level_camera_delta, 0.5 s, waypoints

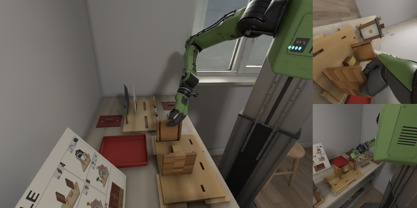R 80 397 526, -57 82 -5, 10 1 -99, 12, tips 15 31 125, 24 58 126, 7 59 126, -10 42 59. Base. Camera 536, 2 50 87, 100 -4 0

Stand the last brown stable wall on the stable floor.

R499502498499501502488t501508498i498496499m500498499r500500500 B500500500
